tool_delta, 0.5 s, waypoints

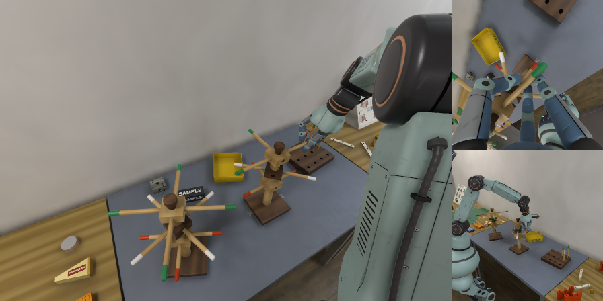R 269 454 536, -24 96 15, 56 27 -78, 22, tips 0 -21 145, 15 13 156, -15 9 156. Base. Head -29 42. Camera 730, 0 67 74, 100 0 0

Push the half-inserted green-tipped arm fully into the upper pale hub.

R500500500500500500506t500490502i500499500m500499500 B500500500 E501500
